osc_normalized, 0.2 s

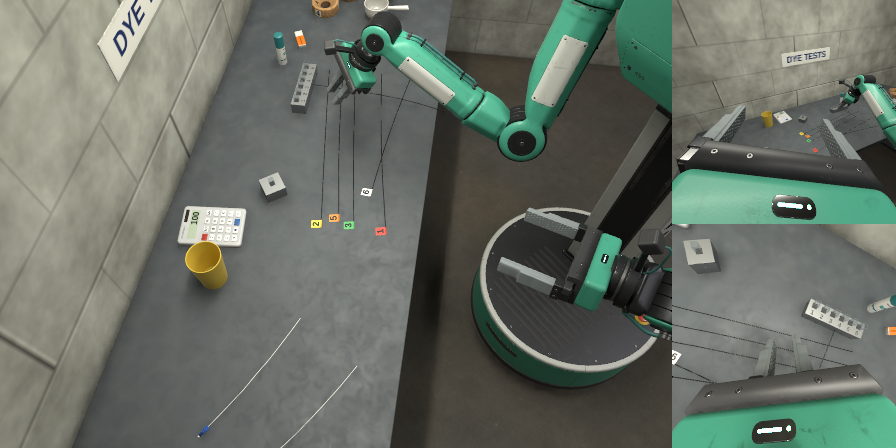R 494 -558 967, 41 -31 -86, -22 -95 24, 24. L 579 70 1253, 43 -90 -7, -87 -40 -28, 110. Camera 980 268 1963, -25 -45 -86, -83 56 -6

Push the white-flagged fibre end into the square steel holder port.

[0.039, 0.240, -0.004, -0.071, 0.028, 0.259, 0.56, 0.000, 0.003, 0.000, 0.000, 0.000, 0.000, -1.00]
